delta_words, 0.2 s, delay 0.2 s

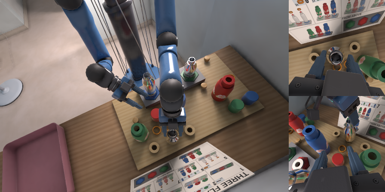R -104 600 271, 74 57 -35, -42 0 -91, 51. L 18 640 138, 0 92 -39, -100 0 2, 51. Base. Camera 829, -14 89 43, 99 15 0

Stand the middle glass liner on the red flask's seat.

R right 0 L down 19 B500500500
